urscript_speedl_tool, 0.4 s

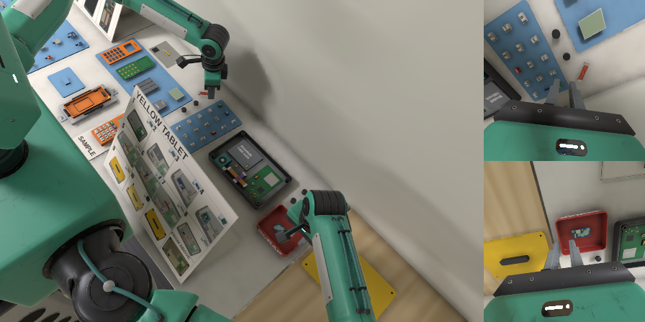R 247 868 268, -1 100 -1, -66 0 75, 20. L -1 881 741, 0 100 -1, -6 1 100, 20. Base. Camera 948, 10 87 49, 99 -11 0

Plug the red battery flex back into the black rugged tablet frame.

speedl(in_tool([0.000, 0.001, -0.001, 0.00, 0.00, 0.00]), a=5) # right
rq_move(209) # right
speedl(in_tool([0.030, 0.099, 0.074, 0.00, -0.01, 0.23]), a=5) # left
rq_move(209) # left
set_base([0.000, 0.000, 0.000])
